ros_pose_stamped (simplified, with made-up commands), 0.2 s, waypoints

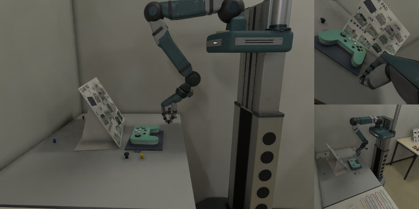R 330 -40 847, 1 1 -100, 97 -22 1, 0, tips 15 36 124, 16 57 126, 6 45 64. Base. Camera 450 1022 1178, -6 -97 -23, -100 6 -1
pose: {position: {x: 0.3305, y: -0.0403, z: 0.8470}, orientation: {x: -0.782, y: -0.623, z: -0.008, w: 0.002}}
gripper: {position: 0.0003}
thumb: {thumb_x: 0.0152, thumb_y: 0.0358, thumb_z: 0.1244}
index: {index_x: 0.0165, index_y: 0.0573, index_z: 0.1256}
middle: {middle_x: 0.0063, middle_y: 0.0449, middle_z: 0.0636}
base: {forward: 0.0000, left: 0.0000, turn_left: 0.000}

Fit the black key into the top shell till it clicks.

pose: {position: {x: 0.3633, y: -0.0258, z: 0.8569}, orientation: {x: -0.737, y: -0.676, z: 0.009, w: -0.012}}
gripper: {position: 0.0000}
thumb: {thumb_x: 0.0162, thumb_y: 0.0465, thumb_z: 0.1212}
index: {index_x: 0.0179, index_y: 0.0468, index_z: 0.1219}
middle: {middle_x: 0.0063, middle_y: 0.0451, middle_z: 0.0633}
